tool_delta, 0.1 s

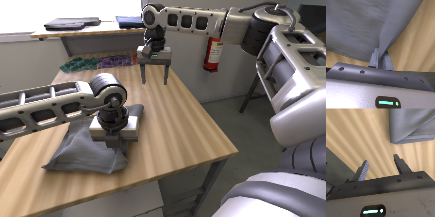R -33 260 476, -4 100 0, -100 -4 -1, 71. L -126 361 234, -7 100 0, 100 7 5, 12. Base. Head -34 40. Camera 1191, 0 64 77, 100 0 0

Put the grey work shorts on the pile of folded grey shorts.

R517522507497500501500 L500500500500500500495 B500500500
